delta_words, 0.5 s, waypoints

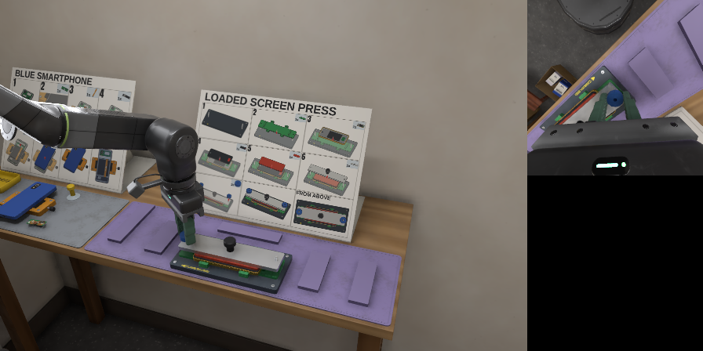R -182 622 780, 0 100 0, -54 0 84, 28. Base. Camera 677, -1 52 85, 100 3 0

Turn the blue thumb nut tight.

R away 1 cw 32 close 28 B500500500
